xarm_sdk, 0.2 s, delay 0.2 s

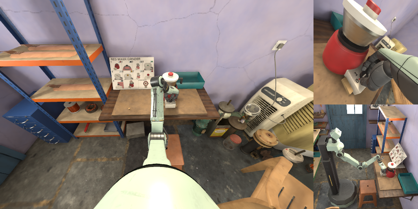R 729 -111 83, 3 -4 -100, 50 -87 5, 21, tips 19 35 148, 32 74 150, 8 77 150, -14 52 67. Base. Head 0 46. Camera 110 0 665, 70 0 -72, 0 -100 0
arm.set_servo_cartesian([729.0, -111.1, 83.3, 177.1, -0.4, 29.8])
arm.set_gripper_position(157)
arm.move_thumb(19.0, 35.2, 147.8)
arm.move_index(32.0, 74.1, 149.6)
arm.move_middle(8.5, 77.2, 149.7)
arm.move_ring(-14.2, 51.5, 67.2)
base.move(0.0, 0.0, 0.0)
head.move(-0.1, 46.0)

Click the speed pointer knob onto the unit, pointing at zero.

arm.set_servo_cartesian([729.3, -111.1, 87.5, 177.1, -0.1, 29.8])
arm.set_gripper_position(45)
arm.move_thumb(23.8, 73.1, 132.0)
arm.move_index(28.1, 55.4, 142.7)
arm.move_middle(7.2, 57.0, 140.8)
arm.move_ring(-14.2, 51.6, 67.1)
head.move(-0.2, 46.0)
